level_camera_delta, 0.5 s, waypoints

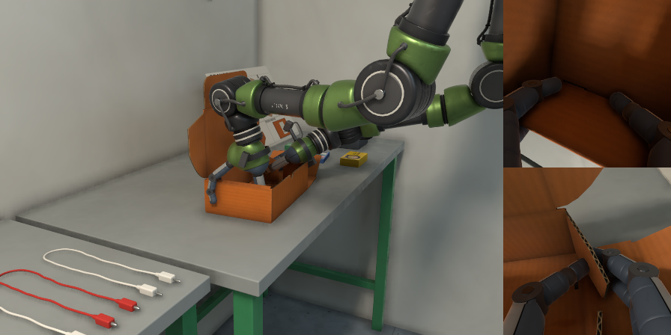R 42 350 1191, -73 55 40, 48 -1 88, 0, tips 0 -5 143, 12 6 147, -12 11 148. L -44 357 959, -31 95 9, 91 32 -26, 54, tips 0 33 145, 12 -35 146, -12 -41 147. Base. Camera 387, 0 28 96, 100 1 0

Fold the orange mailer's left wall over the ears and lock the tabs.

R505521498498501503500t500517491i500485493m500482492 L492498505510497515446t500470490i500526494m500529494 B500500500
